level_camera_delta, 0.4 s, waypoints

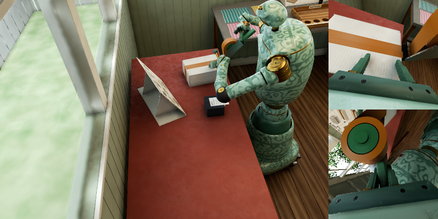R 416 1115 1752, -27 32 -91, 60 79 10, 22. L 227 1233 1673, -13 64 76, 99 0 17, 72. Base. Camera 1353, -8 70 71, 99 11 0

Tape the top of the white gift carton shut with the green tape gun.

R500508499499500502490 L500506499499500499500 B500500500
